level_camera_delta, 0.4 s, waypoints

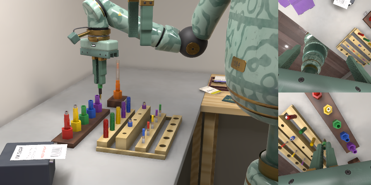R -113 278 1104, 1 100 -1, -80 1 60, 8. L 1 99 768, 0 100 0, -21 0 98, 110. Base. Camera 1238, 0 28 96, 100 -2 0

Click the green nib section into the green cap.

R450512513501500501498 L500500500 B500500500
